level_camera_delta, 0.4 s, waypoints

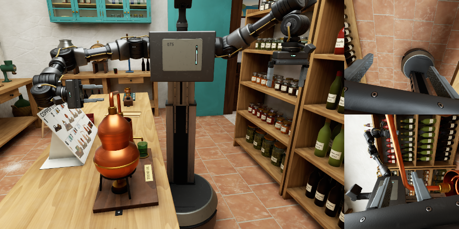R -288 190 820, 99 0 16, 3 98 -20, 40. L 436 155 808, 0 100 0, -100 0 2, 110. Base. Camera 542, 0 33 95, 100 1 0

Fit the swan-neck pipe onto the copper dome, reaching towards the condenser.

R468500495501500500500 L500500500 B501500500
